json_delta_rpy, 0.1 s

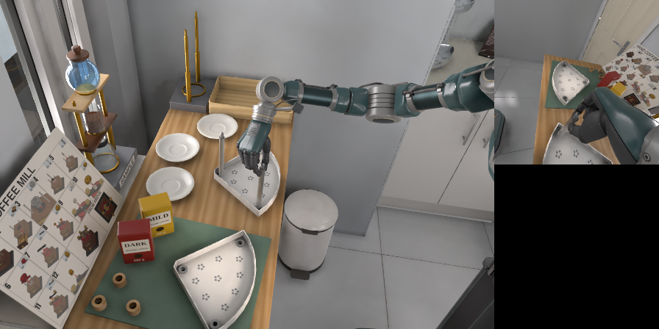R 558 -248 170, -21 16 -96, 58 81 0, 4, tips 15 32 124, 16 59 125, 7 43 73, -10 40 65, -21 39 59. Base. Camera 603 607 993, 0 -73 -69, -100 -4 5

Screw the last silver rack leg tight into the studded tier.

{"arm": {"position": {"x": -0.6, "y": -0.2, "z": 0.7}, "rotation": {"roll": 0.0, "pitch": 0.0, "yaw": -4.5}, "grip": 0.00, "middle": {"middle_x": 0.0, "middle_y": 0.1, "middle_z": -1.0}, "ring": {"ring_x": 0.0, "ring_y": 0.0, "ring_z": -1.0}, "little": {"little_x": 0.9, "little_y": 0.1, "little_z": -1.0}}}
